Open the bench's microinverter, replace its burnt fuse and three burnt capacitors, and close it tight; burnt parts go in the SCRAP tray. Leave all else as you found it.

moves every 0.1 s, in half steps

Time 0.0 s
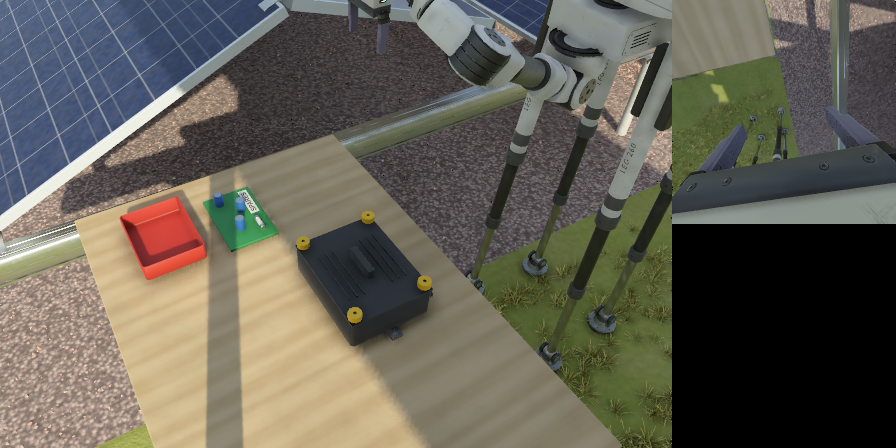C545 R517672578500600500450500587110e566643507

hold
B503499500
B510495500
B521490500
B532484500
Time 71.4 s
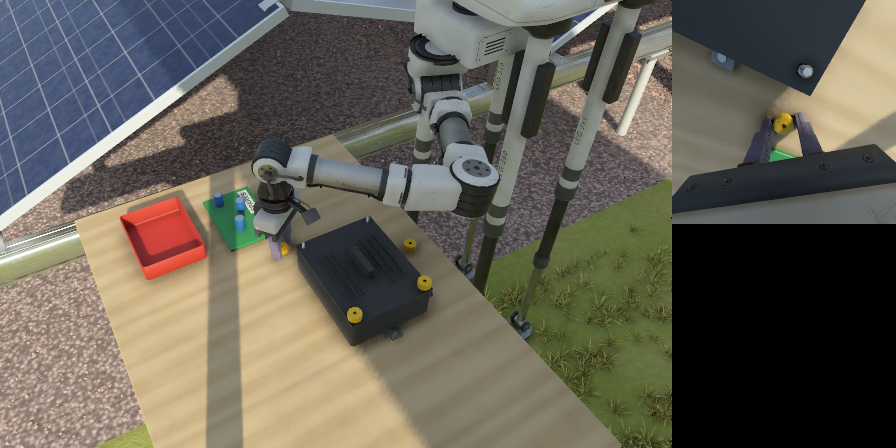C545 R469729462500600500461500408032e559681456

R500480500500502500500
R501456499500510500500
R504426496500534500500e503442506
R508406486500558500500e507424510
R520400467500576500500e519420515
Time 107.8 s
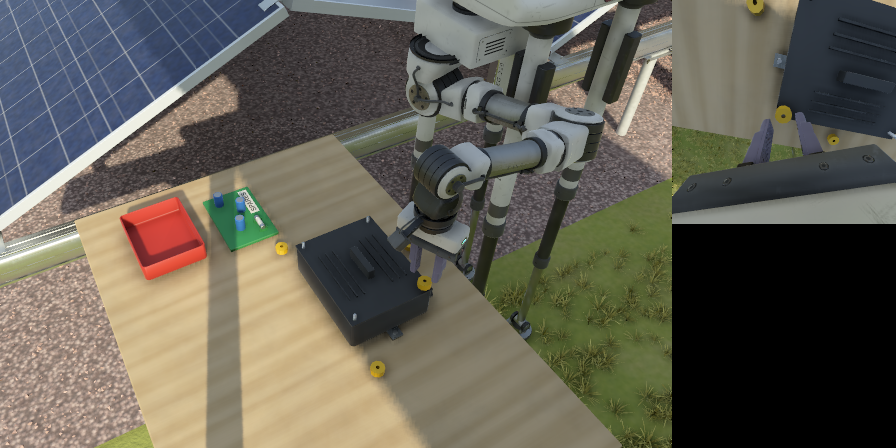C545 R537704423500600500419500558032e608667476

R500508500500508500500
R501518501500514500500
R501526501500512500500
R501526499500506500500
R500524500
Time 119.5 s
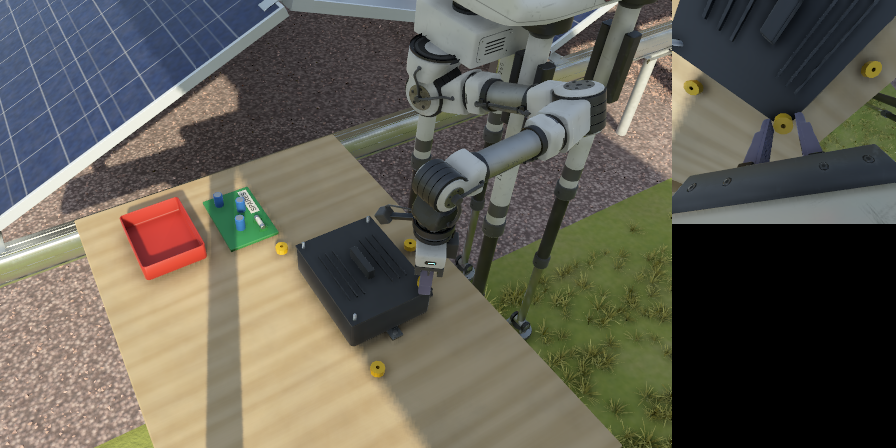C545 R537711424500600500526500597032e608655480

R500500500500620500500
R500500500500622500500
R500500500500622500500
R500500500500622500500
R500500500500622500500
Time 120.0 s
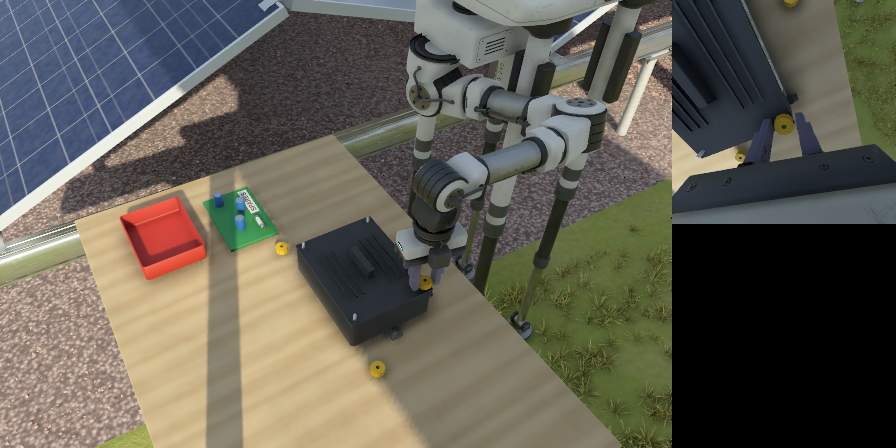C545 R537711424500600500598500520032e610663478

R500500500500622500500
R500500500500622500500
R500500500500624500500
R500500500500624500500e500500500
R500500500500622500500
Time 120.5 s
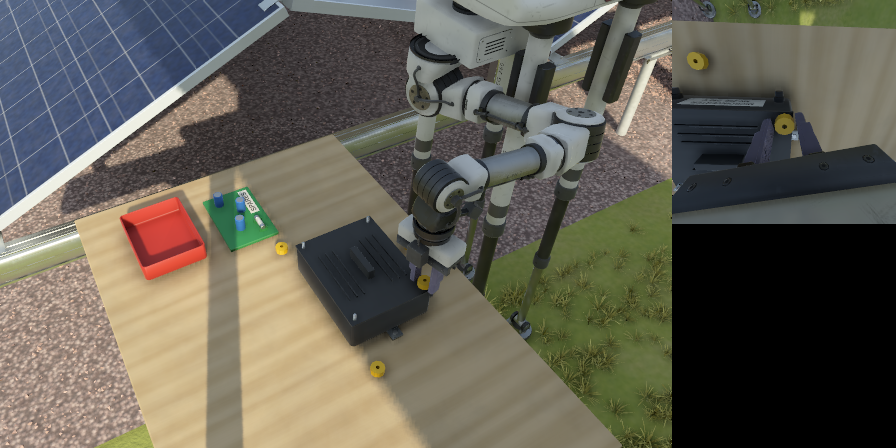C545 R537711424500600500560500420032e610668476

R500500500500622500500
R500500500500622500500e497504497
R500500500500622500500e497482503
R500500500500622500500
R500500500500622500500
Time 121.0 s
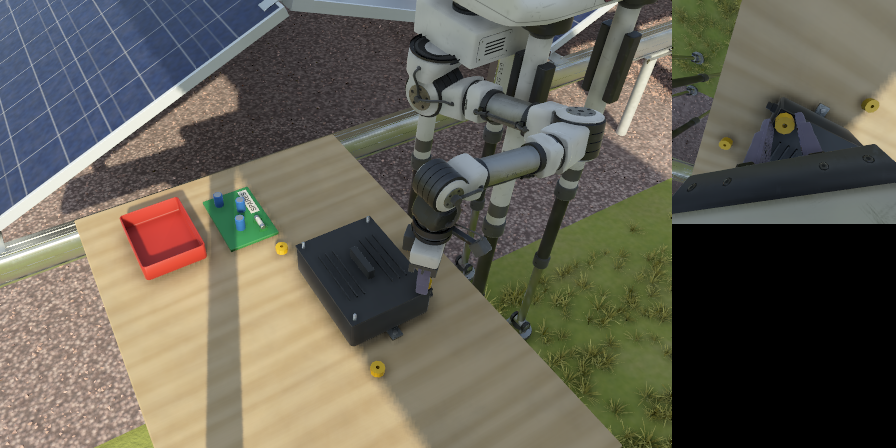C545 R537711424500600500465500406032e610667476

R500500500500622500500e500500500
R500500500500624500500e500488503
R500500500500624500500
R500500500500622500500
R500500500500622500500e499492501
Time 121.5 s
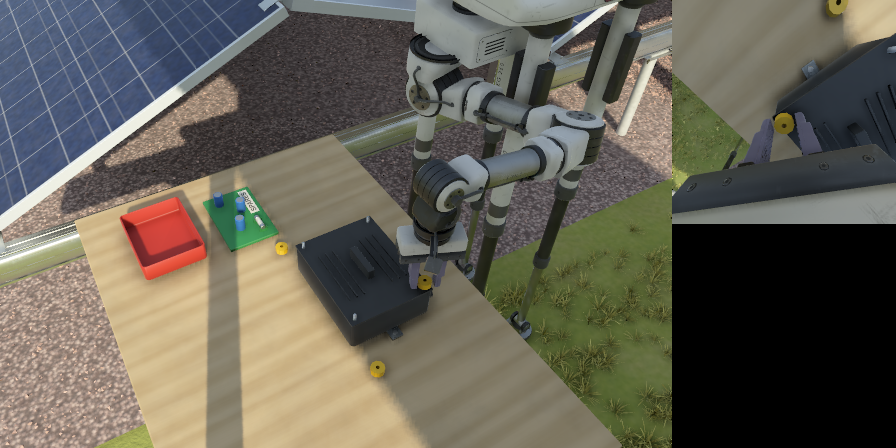C545 R537711424500600500400500501032e610669476

R500500500500622500500e497482503
R500500500500614500483
R500500500500574500500
hold
hold
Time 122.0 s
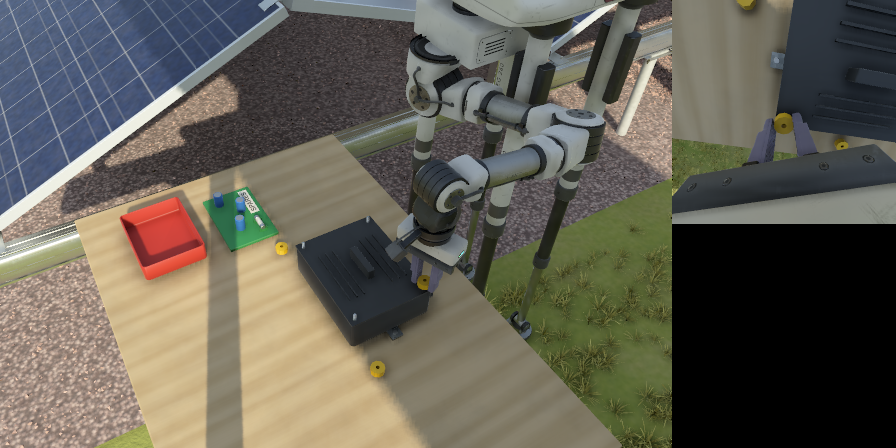C545 R537711423500600500422500563024e610668476

hold
hold
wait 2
R500500500500450500500
R500500500500400500500
R500500500500380500500
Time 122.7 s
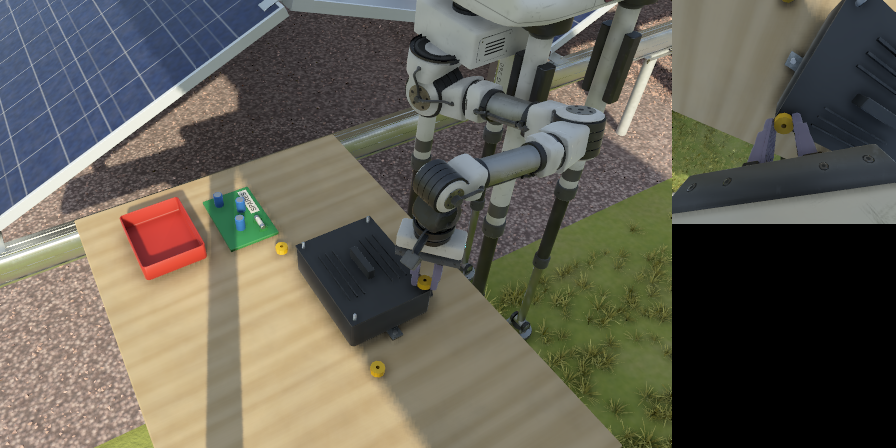C545 R537711423500600500405500532024e610666477

R500500500500378500500
R500500500500378500500
R500500500500378500500
R501500501500376500500
R501500501500376500500
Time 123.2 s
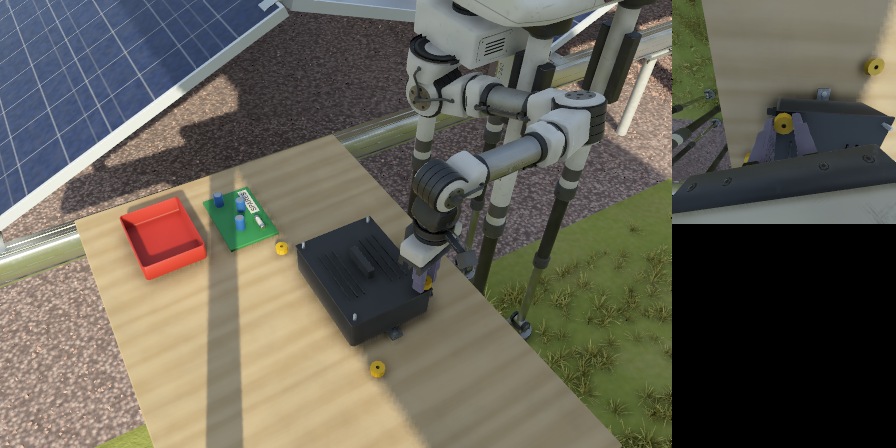C545 R537711423500600500438500421024e609660479

R501500501500378500500
R501500501500378500500
R501500501500376500500e499492501
R501500501500376500500
R501500501500378500500e501504499
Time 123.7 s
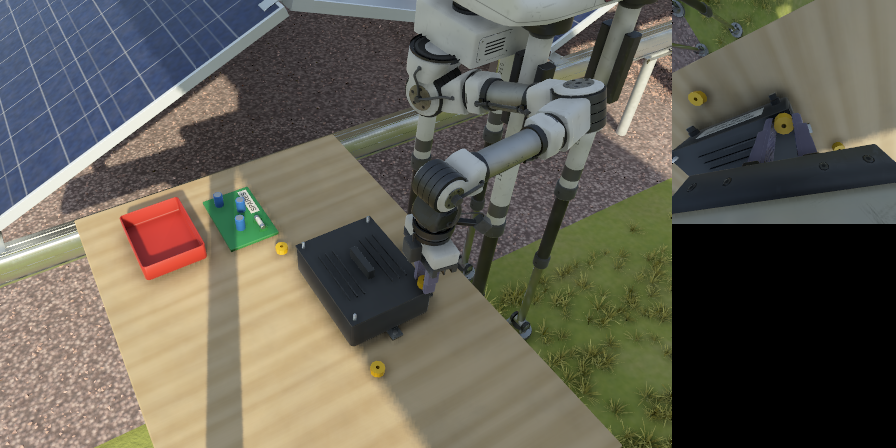C545 R537711423500600500534500406024e608654480

R501500501500378500500e501506499
R501500501500378500500e503506500
R500500503500376500500e503506500
R500500503500376500500
R500500503500378500500e501500501
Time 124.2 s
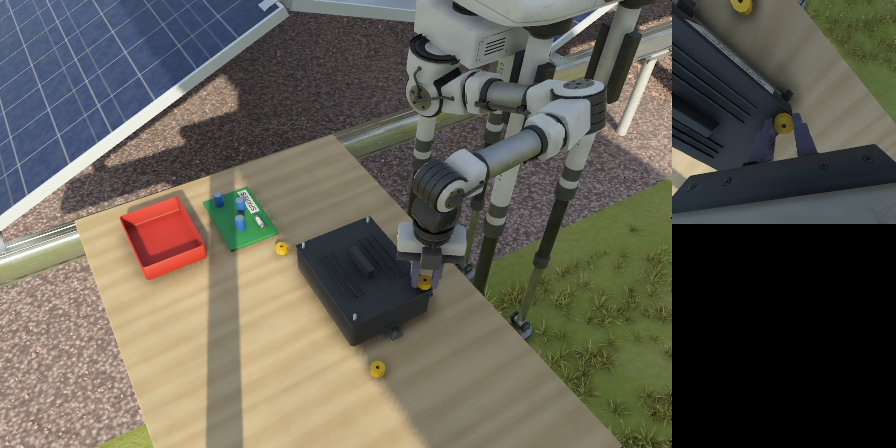C545 R537711423500600500599500489024e608655480

R500500503500378500500e501500501
R500500503500378500500e501498501
R500500503500378500500e503504500
R500500503500378500500
R500500503500376500500e501508499
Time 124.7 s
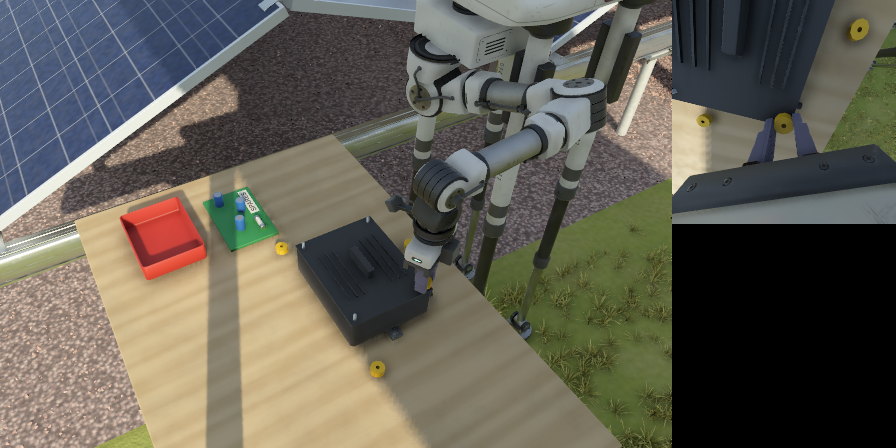C545 R537711423500600500544500590024e608654480

R500500503500384500510
R500500503500428500508e500500500
R500500503500472500500
hold
R500500500
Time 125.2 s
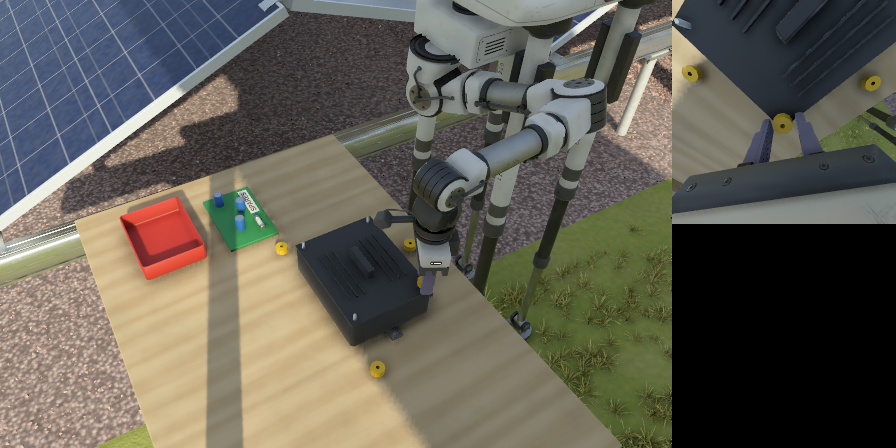C545 R537711424500600500500500600032e608655480

hold
hold
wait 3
R500500500500550500500
R500500500500600500500
R500500500500622500500
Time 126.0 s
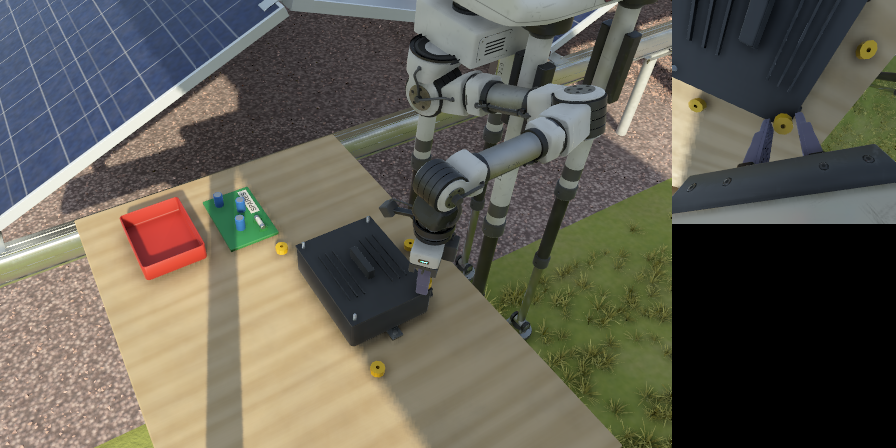C545 R537711424500600500545500589032e609657479

R500500500500622500500
R499500499500622500500
R500500500500624500500
R500500500500624500500
R500500500500622500500
